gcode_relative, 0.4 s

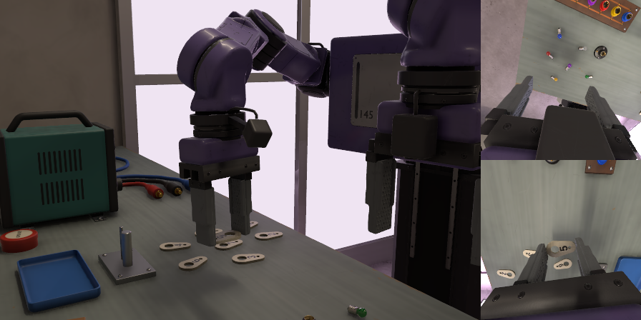R 595 62 78, 0 5 -100, 100 7 0, 49. L 542 311 129, 0 0 -100, 0 -100 0, 94. Camera 949 529 285, -62 -76 -19, -77 63 -1

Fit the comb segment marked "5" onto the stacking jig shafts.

T1 G91 G1 X19.5 Y-37.9 Z3.5 A0.1 B0.0 C-32.5 S38.6
